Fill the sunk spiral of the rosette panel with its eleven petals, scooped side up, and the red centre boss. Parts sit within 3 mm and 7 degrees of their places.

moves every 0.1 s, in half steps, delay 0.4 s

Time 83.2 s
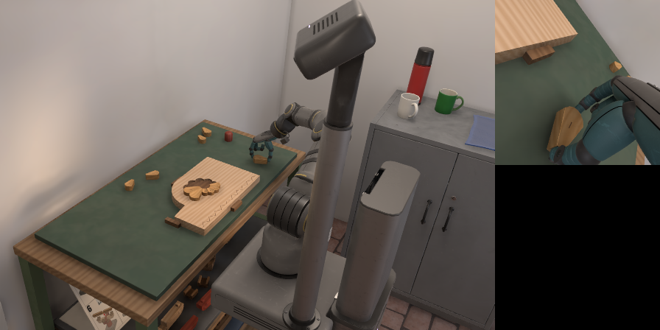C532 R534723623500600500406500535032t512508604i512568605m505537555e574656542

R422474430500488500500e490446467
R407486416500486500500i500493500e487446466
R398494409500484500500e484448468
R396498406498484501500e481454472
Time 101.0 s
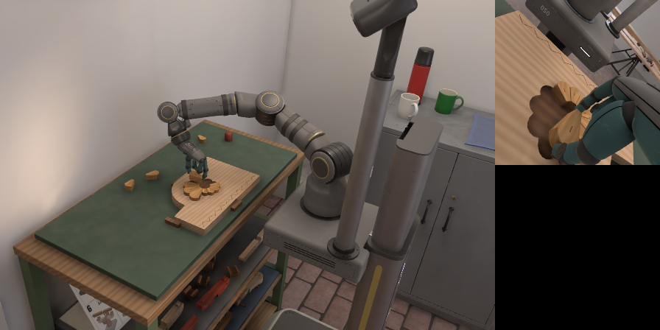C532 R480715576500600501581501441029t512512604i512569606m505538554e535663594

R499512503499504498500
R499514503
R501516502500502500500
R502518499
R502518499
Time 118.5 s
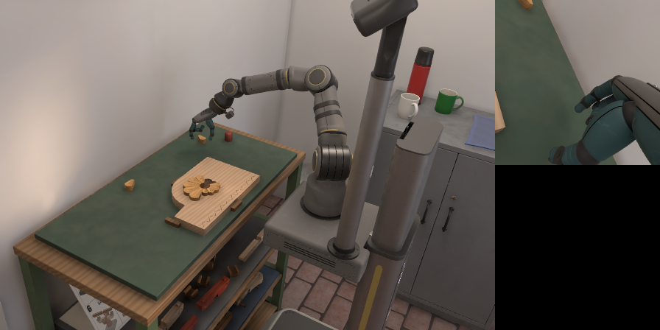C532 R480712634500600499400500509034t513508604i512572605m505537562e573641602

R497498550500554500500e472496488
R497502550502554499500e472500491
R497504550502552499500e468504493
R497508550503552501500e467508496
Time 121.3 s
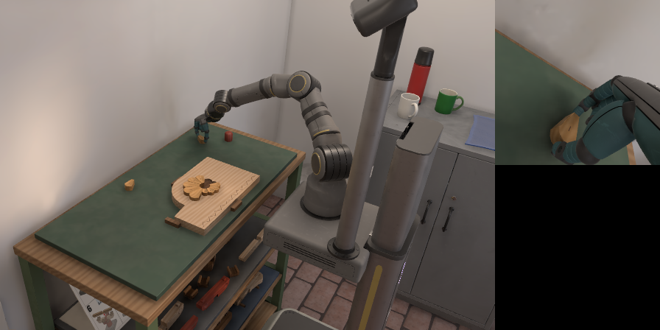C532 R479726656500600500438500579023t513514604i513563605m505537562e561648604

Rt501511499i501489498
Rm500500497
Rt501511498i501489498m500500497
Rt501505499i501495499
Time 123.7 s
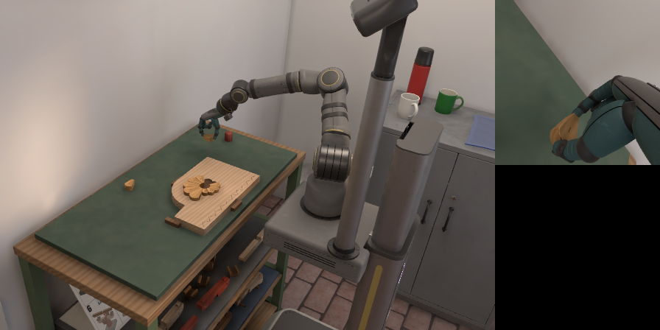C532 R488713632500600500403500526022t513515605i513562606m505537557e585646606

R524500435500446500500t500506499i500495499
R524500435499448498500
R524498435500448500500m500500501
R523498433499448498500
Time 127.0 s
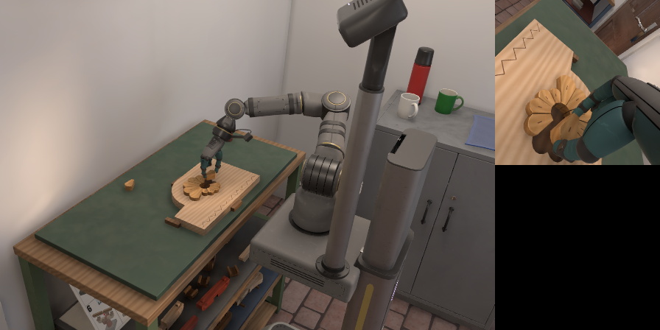C532 R491714576500600500429500430022t513515605i512562605m505537557e585659592

R502514499
R500512500
R500514500
R500516500
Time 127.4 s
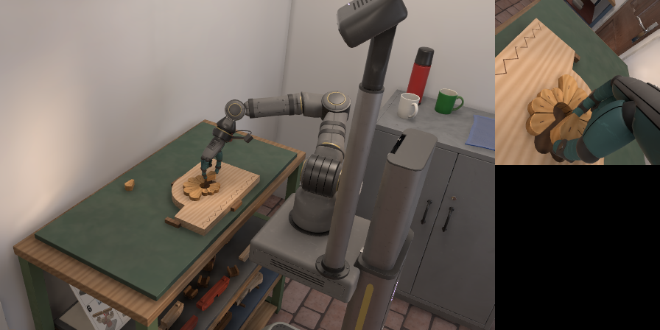C532 R492715576500600500429500430022t513515605i512562605m505537557e585659593

R502518499
R502518499
R500518500e497496499
R503516501e498490497
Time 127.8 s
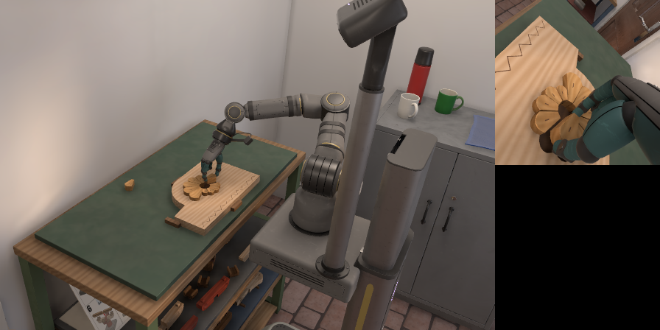C532 R492717576501600500429500429022t513515605i512562605m505537557e585660593

R504514502e497486495
R506510503e501490495
R506508503
R506504503
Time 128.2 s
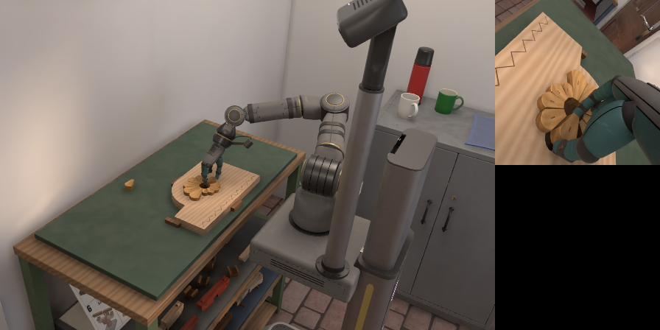C532 R492720576501600500429500429022t513515605i512562605m505537557e585660593

hold
R501500502
hold
hold
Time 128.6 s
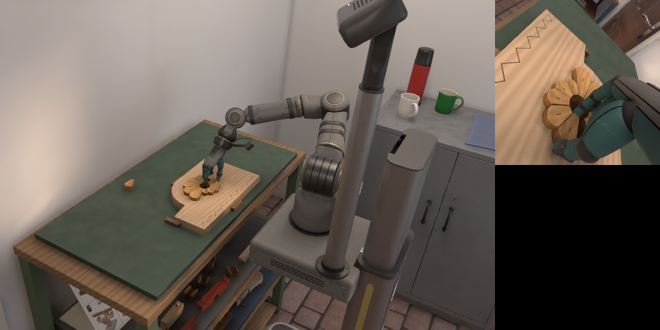C532 R493722576501600500429500429022t513516605i512562605m505537557e585659592

hold
hold
R498502501
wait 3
Rt500503500i501497500
Rt500501500i500500501
Rt500499500i500501500
Rt500498500i500501500
R500498500t500497500i500502499
R500494500t500497500i500503500
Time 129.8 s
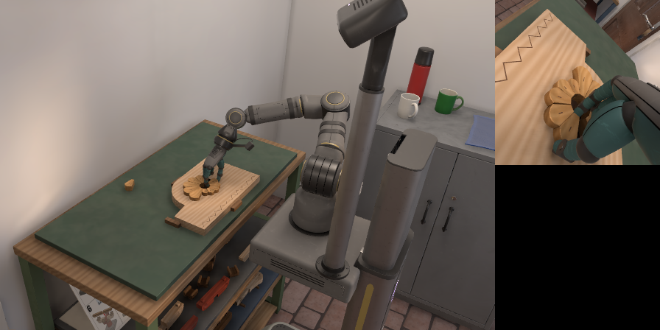C532 R493722576501600500429500429023t513515605i513563606m505537557e585659592

R500484500t500496500i500506500m500500502
R497474499i500504500m500500504
R488466500501498502500
R474462499502494503500t500498500i500502500m500500503
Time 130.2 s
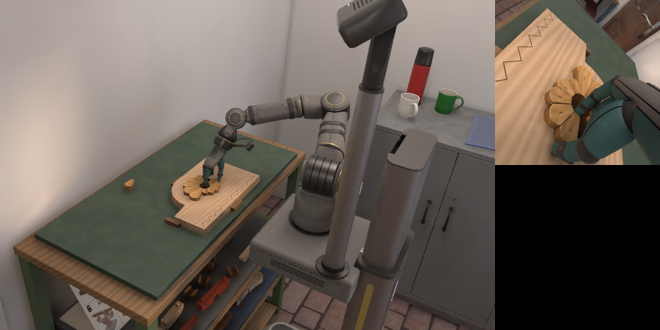C532 R493722576501600500429500429026t513512605i512565605m505537557e586659592

R448464498506488506500t500496500i500504500
R422468497508484509500
R396476496513478514500m500500501
R377482496513474518500
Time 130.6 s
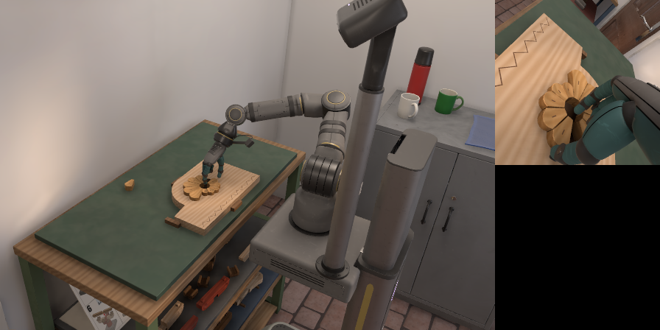C532 R492717576500600500430500429031t513510605i512569606m505537561e585657592

R367490495514472520500
R361496493514470520500
R360500494514470520500e372524487
R360504494513470522500e371528478
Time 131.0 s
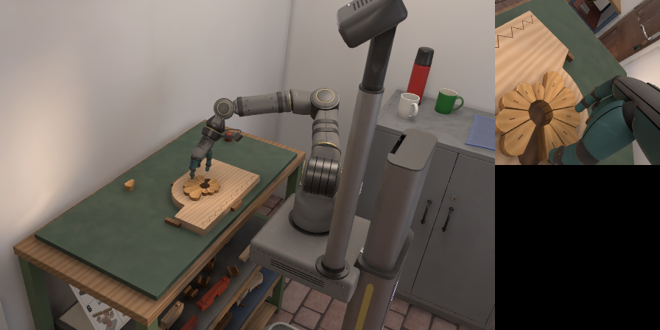C532 R475713576492600506439500421036t513506605i512573606m505537562e572658594

R360508494511470523500e373528465
R361510496511470523500e373534454
R368512496510472522500e377542445
R382512497509476520500e388544440
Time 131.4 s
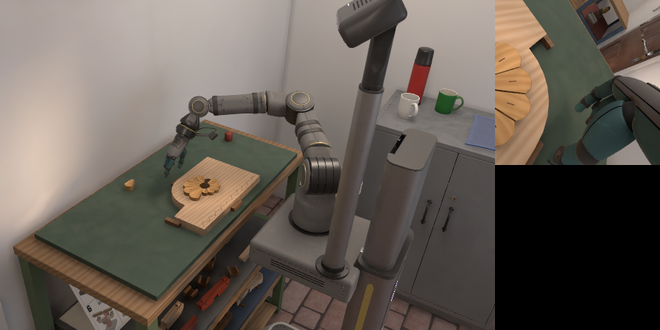C532 R454713575481598510453500412036t513506605i512573606m505537562e553662593

R410510497507480517500
R437508500505486513500
R465506500
hold
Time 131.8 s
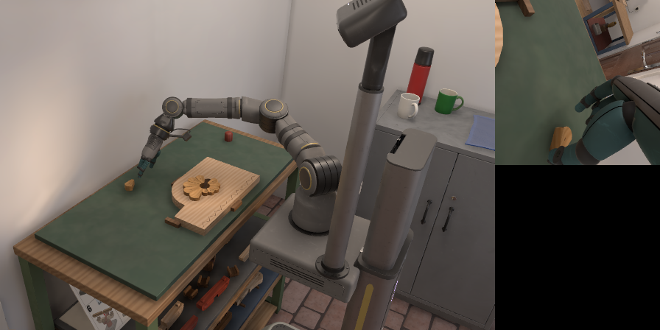C532 R433714575469594511466500406036t513506605i512573606m505537562e533668586

R494500501
hold
hold
hold
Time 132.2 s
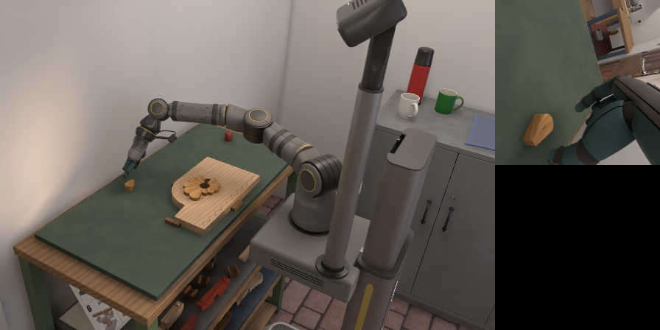C532 R427715574465593511471500404036t513506605i512573606m505537562e525672580

hold
hold
hold
R503498501
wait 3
R501510502
R501524502e500502500
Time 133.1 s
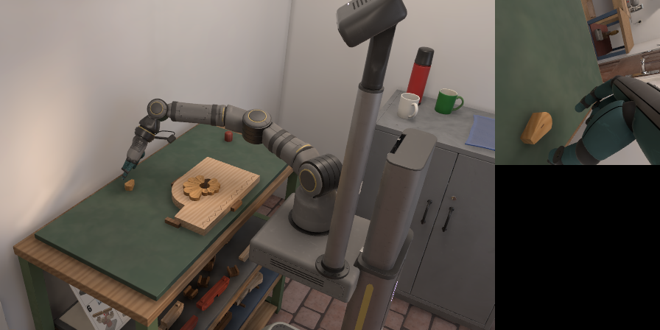C532 R427715574464593511471500404036t513506605i512573606m505537562e525672580

R501536502e503504501
R503540501
R501540502
R503540501t500502500i500499500e501508502
R501534502t500504500i500496500e499504498
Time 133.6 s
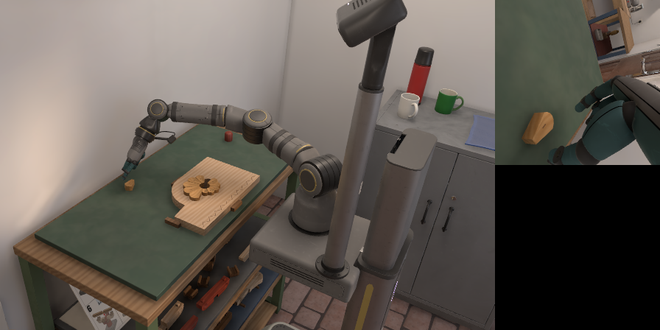C532 R427717575464593511471500404036t513506605i512573606m505537562e525672580

R500526500
Rt500503500i500496500
Rt500503500i500496500
Rt500503500i500495500
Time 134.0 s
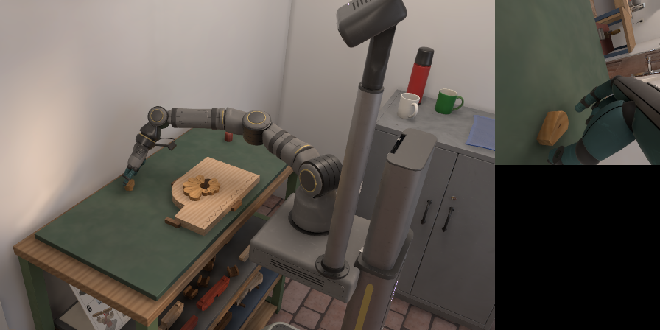C532 R427723575464593511471500404035t513507605i512572606m505537562e525674581

Rt500503500i500495500
R503500501t500504500i500495500
Rt500500499i500497500
Rt500503499i501496499
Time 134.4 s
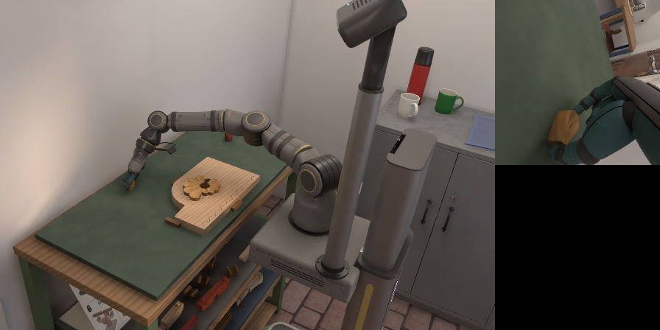C532 R427726575464593511471500404028t513511605i512566606m505537562e525674580

Rt500507499i501492498m500500498
Rt501511499i502489498m500500497
Rt501511499
R500498500t500506500i500495500m500500497
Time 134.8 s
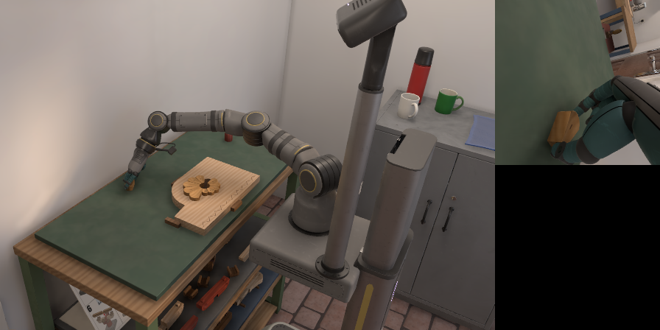C532 R427726575464593511471500404026t513512604i512564606m505537562e525674580

R500490500t501504500i500497500
R500480500m500500497
R500466500
R501452502m500500499
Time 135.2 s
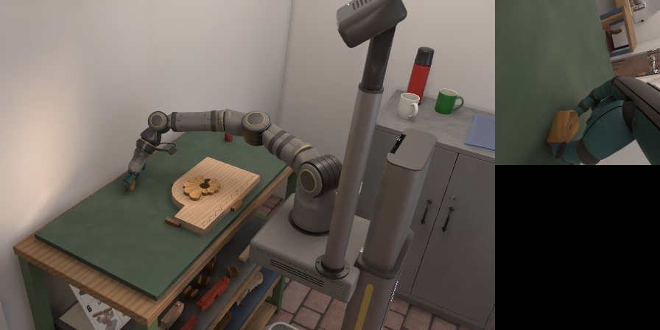C532 R427726575464593511471500404024t513513604i513562605m505537560e525674580

R503444501500504500500
R507442500500510500500
R514448501500520500500
R522458501500530500500
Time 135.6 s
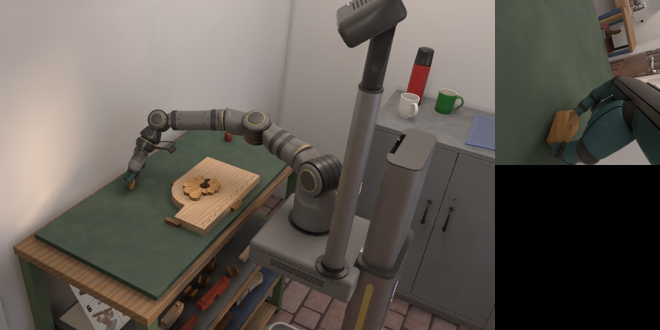C532 R427723575464593511471500404025t513512605i513563605m505537556e525672580

R529472502500540500500
R534486503500546500500
R536494502498552501500
R539498503498554501500
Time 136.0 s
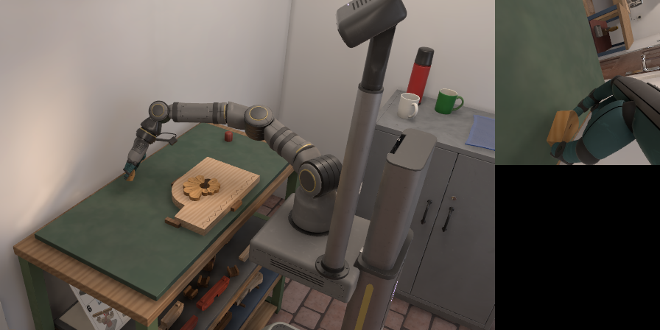C532 R429714575465593514463500407025t513512605i513563605m505537556e529666582

R539500503498554501500
R539500503500554500500t500507499i500494499
R538500501500554500500i500493499
R538500501500554500500t500508499i500492499m500500499
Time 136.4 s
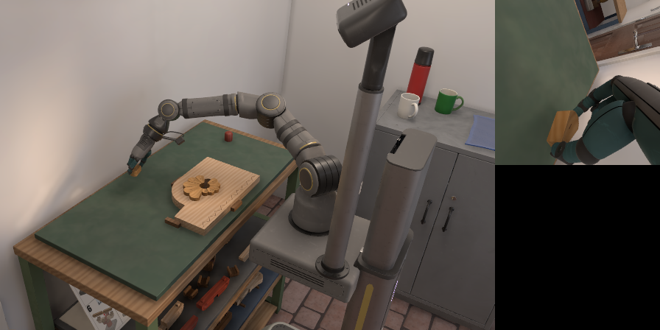C532 R433712575469593521443500418025t513512605i513563605m505537556e539655584

R539500503500554500500m500500498
R537498504500554500500
R538498506500554500500e502432413
R537498504500554500500e499442408
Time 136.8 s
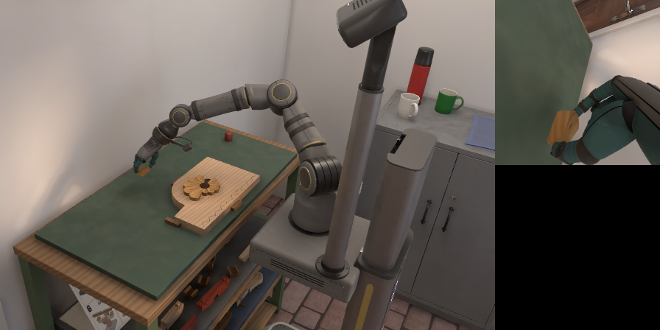C532 R439713576476593529422500437025t513513604i512563605m505537556e544643578

R537496504498554501500t500505499i501495499e501454418
R535496505498556501500t500504500m500500501e502464429
R535496505498556501500t500505500m500500502e505474446
R535496505498556501500e506480459
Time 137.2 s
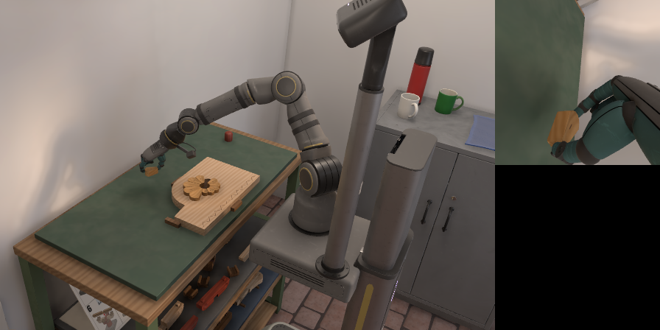C532 R445713576486593535408500462024t513513604i512563605m505537555e544632565

R534496506501556502500i500496500e507486473
R534496506501556502500e507492484
R534498506501556502500e504496495
R534498506500556500500e503500505
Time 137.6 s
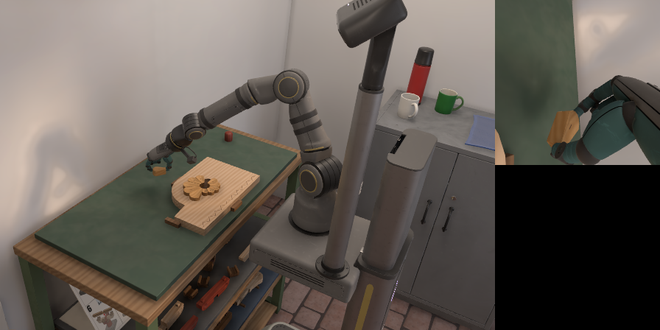C532 R451713577497593537401500490025t513512605i513562605m505537556e545627555

R536498507500556500500e503504512
R536500507500556500500e499506519
R536500507500554500500e497510523
R536500507500554500500e496512528
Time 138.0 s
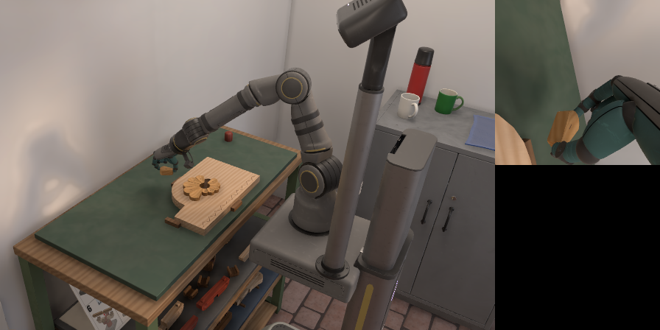C532 R458712577508593536403500523025t513513605i512563606m505537556e546626553

R536498507500554500500e493516532
R536498507500554500500e492520535
R536498507500554500500e490524538
R536500507500556500500e489528541
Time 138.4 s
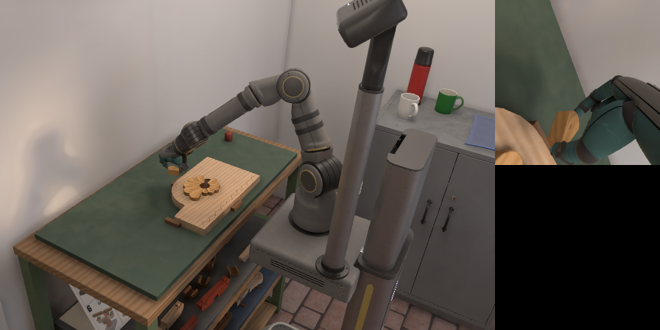C532 R463713578517593533412500547025t513513605i512563606m505537556e546627556

R536500507500556500500e488530542
R537500508500556500500e488532542
R539500507500554500500e488526530
R539498507500554500500
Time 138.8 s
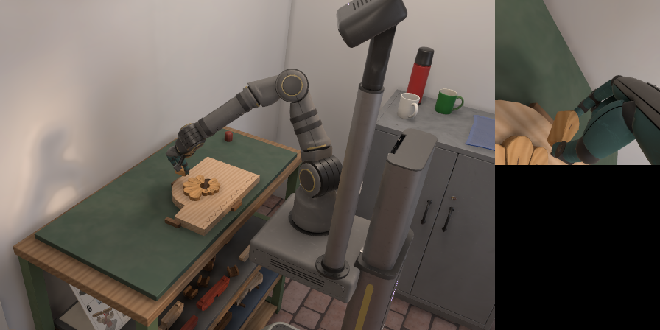C532 R469712579527593526431500573025t513513605i512563606m505537556e545630562

R539498507500554500500
R536500507499554498500e486516513
R536502507499554498500e489522520
R537504508499554498500e489522520
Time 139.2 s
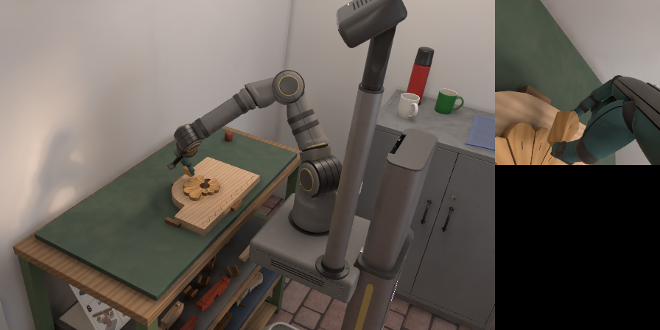C532 R475713579532593518452500588025t513513605i512563606m505537556e543634567

R539506507502554499500
R539508507502554499500
R536510507500550500500
R532510507500546500500
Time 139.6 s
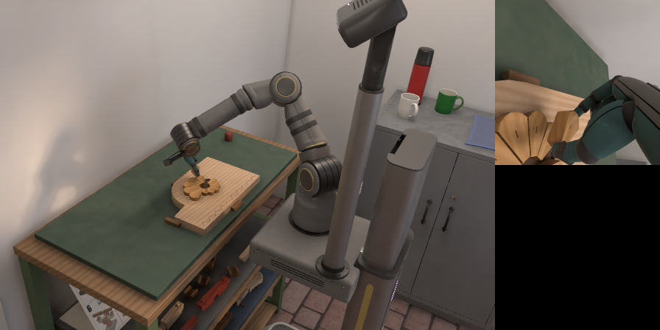C532 R481713580536593506483500598025t513513605i512563606m505537556e541637570

R526510505500536500500
R518508503500526500500
hold
hold
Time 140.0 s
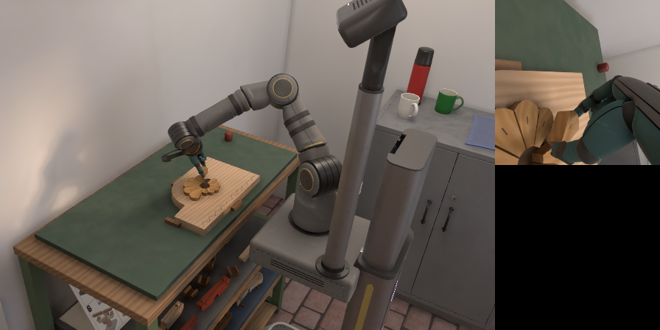C532 R486714580537593498507500600025t513513605i512563606m505537556e540639571

hold
hold
R501504502499498498500
R502508503499496498500
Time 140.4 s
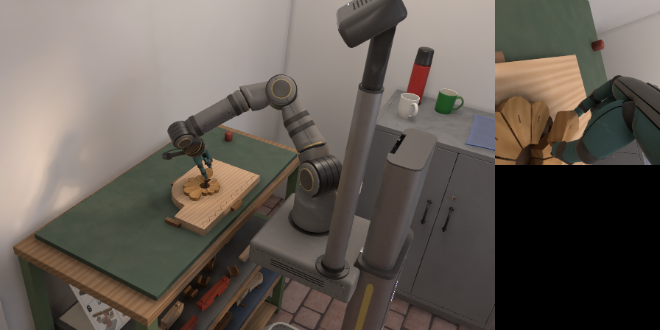C532 R489715581536593493521500598025t513513605i512563606m505537556e540639572

R500512504
R501514502
R499514498
R499512494
